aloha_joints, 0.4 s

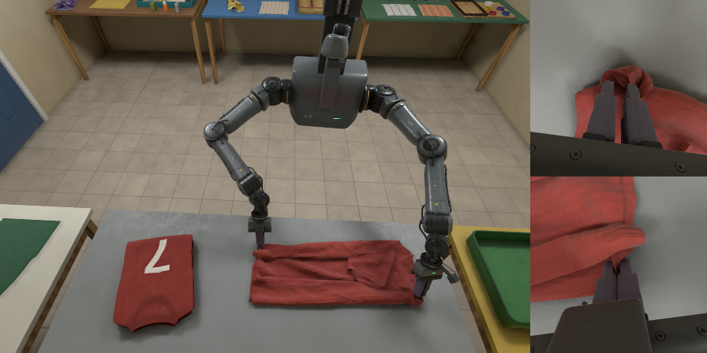R joints 73 45 -87 91 -49 -30 117, 644 -223 801, 57 9 -81, 11 -99 -4, 5. L joints 92 31 -122 44 -39 14 -43, 765 393 823, 49 -4 -87, 29 -93 21, 13. Torso joints 312. Base. Camera 1213 -123 1937, -64 -9 -76, -13 99 0
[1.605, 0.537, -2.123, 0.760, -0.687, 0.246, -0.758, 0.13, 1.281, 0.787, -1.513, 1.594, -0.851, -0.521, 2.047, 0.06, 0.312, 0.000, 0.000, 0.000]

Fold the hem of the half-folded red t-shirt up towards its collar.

[1.659, 0.555, -2.124, 0.804, -0.733, 0.240, -0.767, 0.18, 1.279, 0.786, -1.516, 1.592, -0.851, -0.521, 2.047, 0.05, 0.312, 0.000, 0.000, 0.000]
